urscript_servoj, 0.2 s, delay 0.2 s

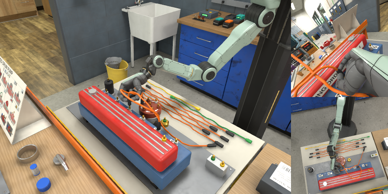R joints -4 38 79 26 -62 55, 857 191 988, 26 84 -48, 90 -39 -20, 1, tips 18 41 129, 25 69 134, 8 54 75, -14 52 67. Torso joints 569. Base. Camera 982 1008 1618, -20 -78 -59, -97 25 -1
servoj([-0.0662, 0.6587, 1.3826, 0.4484, -1.0863, 0.9567])
rq_move(252)
set_thumb([0.018, 0.041, 0.129])
set_index([0.025, 0.069, 0.134])
set_middle([0.008, 0.054, 0.075])
set_ring([-0.014, 0.052, 0.067])
set_torso([0.569])
set_base([0.000, 0.000, 0.0000])

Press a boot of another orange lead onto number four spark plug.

servoj([-0.0492, 0.6668, 1.3220, 0.5202, -1.0776, 0.8820])
rq_move(255)
set_thumb([0.026, 0.071, 0.110])
set_index([0.031, 0.040, 0.110])
set_ring([-0.014, 0.051, 0.067])
set_base([0.000, 0.000, -0.0006])
